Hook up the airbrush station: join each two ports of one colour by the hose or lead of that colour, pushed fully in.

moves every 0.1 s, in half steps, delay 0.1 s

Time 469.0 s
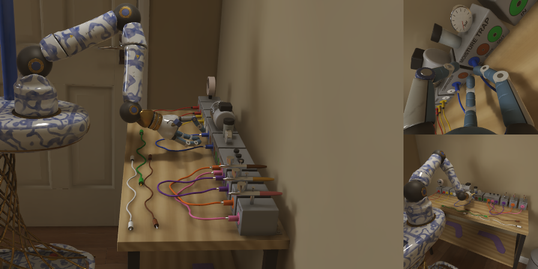C521 R506649635589539522462592490024t500468646i512507647m488507647e438554656

R474494470499460506500
R474498470499460506500
R474500470499460506500
R474502470497460505500
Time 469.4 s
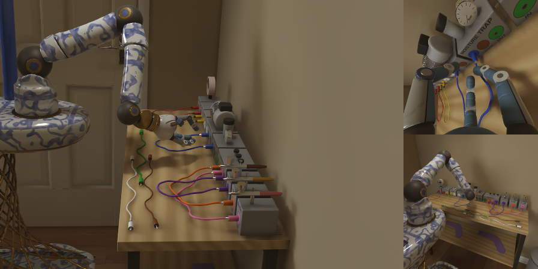C521 R500647630578544545462590478024t500468646i512507647m488507647e441556646

R476502470497460505500
R473502472497460505500
R473500472495462505500
R475500472495462505500
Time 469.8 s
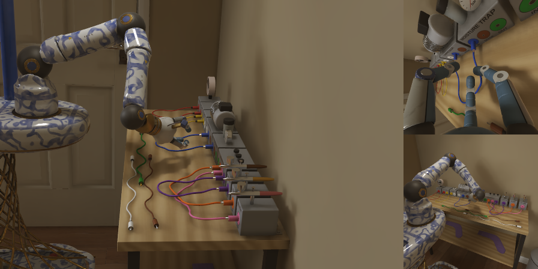C521 R494647625560548564467588465024t500468646i512507647m488507647e444560637

R477500473495462503500
R475502472495462503500
R474504476495462503500e498496483
R474504476493462503500e491484474
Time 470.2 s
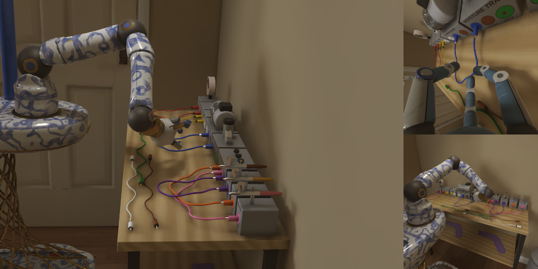C521 R488647620538553576476585452024t500468646i512507647m488507647e446565630

R475504474494462501500e491484476
R476506477494460501500e492488480
R476508477494460501500e494490482
R476510477492462500500e493488486
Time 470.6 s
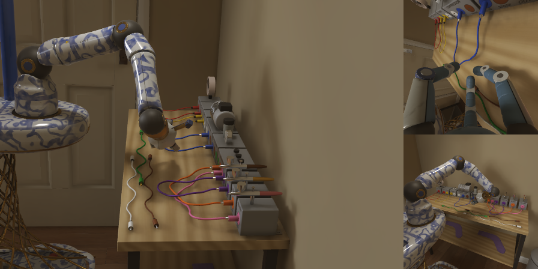C521 R482648615514557581490582444024t500468646i512507647m488507647e444564619

R476512477492462500500e494492489
R476512478494462501500e496496491
R476514478494464499500e497496495
R478514481494472499500e501496506
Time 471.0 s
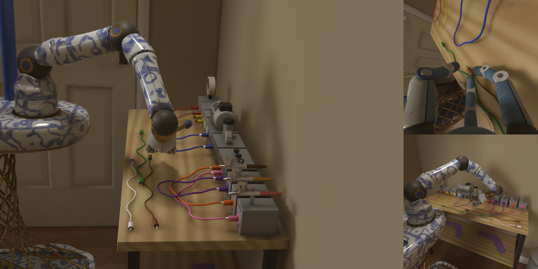C521 R476650611491562578507579439024t500468646i512507647m488507647e442564611

R481512484496480499500e502496511
R488508489498488500500e503494515
hold
hold
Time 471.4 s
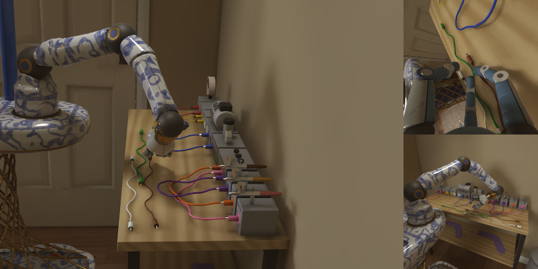C521 R471653608479564574518577438024t500468646i512507647m488507647e441565608

R500502498
hold
hold
R500502498
hold
R500502498
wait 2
R495506515500508500500
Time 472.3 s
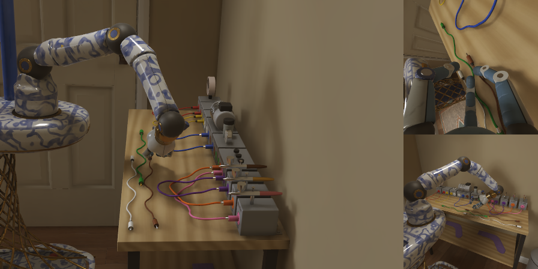C521 R472653608479564574518577438024t500468646i512507647m488507647e441565608

R489512534500514500500
R485514542500516500500
R485516540500518500500
R487520532500516500500
